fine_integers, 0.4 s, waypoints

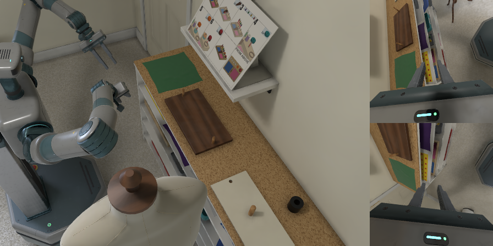R 477 -81 152, 42 44 -79, -90 7 -43, 40. L 496 160 152, 35 -50 -79, -90 7 -44, 40. Base. Camera 213 -1150 1357, 30 53 -79, 89 -45 3
47678,-8103,15228,-17911,17284,41,4021,49628,15973,15204,18596,-22610,9925,3961,0,0,0

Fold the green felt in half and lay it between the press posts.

47677,-8103,15235,-17915,17290,49,4021,49620,15974,15209,18592,-22608,9926,3961,10880,4082,-14
